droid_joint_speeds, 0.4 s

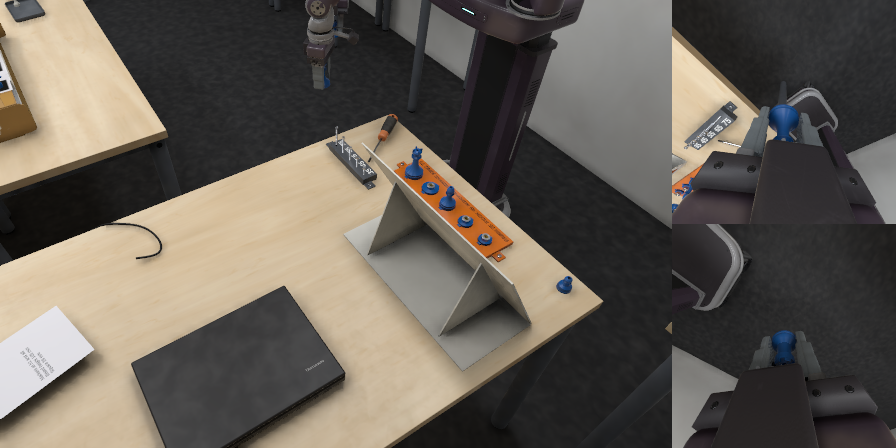R joints 56 47 38 96 -22 0 -88, 232 -447 66, 0 1 -100, 80 -60 -1, 33. L joints -38 74 -2 66 0 42 -11, 467 -134 126, -1 1 -100, -76 -65 0, 41. Torso joints 791. Base. Camera 1114 968 942, -36 -56 -75, -85 53 0

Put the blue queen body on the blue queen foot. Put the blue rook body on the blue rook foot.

[0.00, 0.01, -0.01, 0.00, 0.00, 0.00, 0.00, 0.75, 0.00, 0.00, 0.00, 0.00, 0.00, 0.00, 0.00, 0.67, 0.000, 0.018, 0.275, -0.004]
